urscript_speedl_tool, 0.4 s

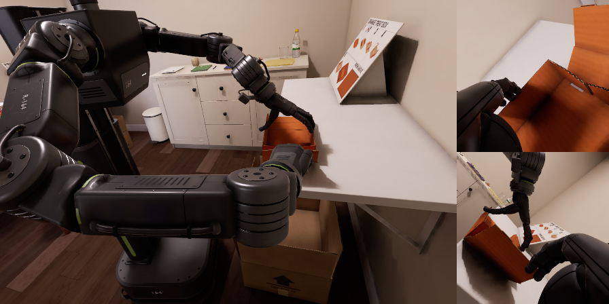R 87 272 335, 35 82 45, 28 -55 79, 42, tips 13 12 105, 20 66 105, 5 66 106, -8 34 56, -18 33 50. L 128 304 565, 4 100 -2, -93 4 37, 81, tips 12 31 89, 18 -110 89, 4 -110 91, -11 -111 87, -26 -105 70. Base. Camera 1169, -7 52 85, 99 13 0

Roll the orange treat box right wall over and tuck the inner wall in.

speedl(in_tool([0.020, -0.077, 0.102, 0.05, -0.01, 0.00]), a=5) # right
rq_move(121) # right
set_thumb([0.000, 0.000, 0.000]) # right
set_index([0.000, 0.000, 0.000]) # right
set_middle([0.000, 0.000, 0.000]) # right
set_ring([0.000, 0.000, 0.000]) # right
set_little([0.000, 0.000, 0.000]) # right
speedl(in_tool([0.000, 0.000, 0.000, 0.00, 0.00, 0.00]), a=5) # left
rq_move(0) # left
set_thumb([0.000, 0.002, 0.002]) # left
set_index([0.000, 0.000, 0.000]) # left
set_middle([0.000, 0.000, 0.000]) # left
set_ring([0.000, 0.000, 0.000]) # left
set_little([0.000, 0.000, 0.000]) # left
set_base([0.000, 0.000, 0.000])
